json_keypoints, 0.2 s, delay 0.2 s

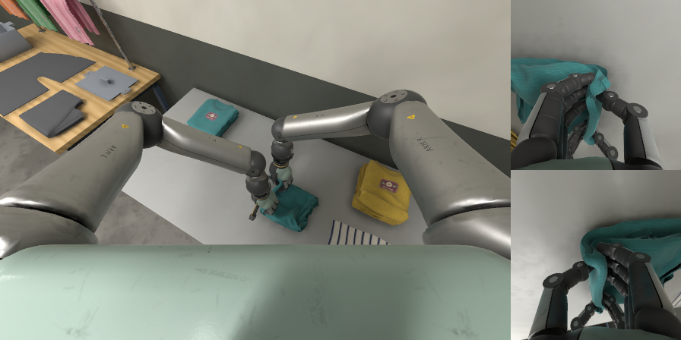R 473 -106 834, -15 -6 -99, -51 -85 13, 5, tips 0 -7 141, 23 9 144, 0 15 146, -23 10 144. L 377 -44 835, 2 -16 -99, 50 85 -13, 5, tips 0 6 141, 23 -9 144, 0 -16 146, -23 -10 145. Base. Head 0 60. Camera 123 0 1583, 49 0 -87, 0 -100 0
{"right": {"points": [491.6, -98.7, 952.7, 479.6, -95.0, 832.7, 467.0, -116.1, 835.9], "thumb": [0.0, -7.3, 140.6], "index": [23.0, 9.3, 144.1], "middle": [0.0, 15.2, 146.1], "ring": [-23.0, 9.8, 144.4]}, "left": {"points": [374.3, -24.9, 953.2, 383.3, -33.5, 833.1, 370.6, -55.0, 836.4], "thumb": [0.0, 6.4, 140.8], "index": [23.0, -9.4, 144.0], "middle": [0.0, -16.4, 146.4], "ring": [-23.0, -10.1, 145.0]}, "base": [0.0, 0.0, 0.000], "head": [0.001, 1.050]}

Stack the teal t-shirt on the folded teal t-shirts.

{"right": {"points": [485.1, -113.3, 981.4, 473.8, -108.6, 861.6, 463.5, -125.7, 863.6], "thumb": [0.0, 6.6, 133.7], "index": [23.0, 1.8, 141.4], "middle": [0.0, 1.9, 141.8], "ring": [-23.0, 1.7, 141.4]}, "left": {"points": [365.3, -36.4, 983.3, 375.8, -43.4, 863.5, 365.7, -60.6, 865.3], "thumb": [0.0, -7.3, 133.7], "index": [23.0, -3.6, 141.5], "middle": [0.0, -2.3, 141.3], "ring": [-23.0, -1.0, 142.0]}, "head": [0.002, 1.047]}
